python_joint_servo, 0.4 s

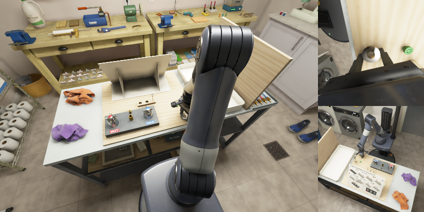R joints 24 35 108 0 37 -129, 387 -150 25, -1 0 -100, 97 25 -1, 51. Torso joints 523. Base. Head -17 52. Camera 13 131 683, 59 -18 -79, -30 -96 0
arm.servo_j([0.427, 0.605, 1.890, -0.008, 0.653, -2.246])
arm.gripper.move(0.051)
torso.move(0.523)
base.move(0.000, 0.000, 0.000)
head.move(-0.300, 0.903)

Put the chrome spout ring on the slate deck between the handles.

arm.servo_j([0.405, 0.521, 1.885, -0.007, 0.739, -2.188])
arm.gripper.move(0.046)
base.move(0.000, 0.000, 0.001)
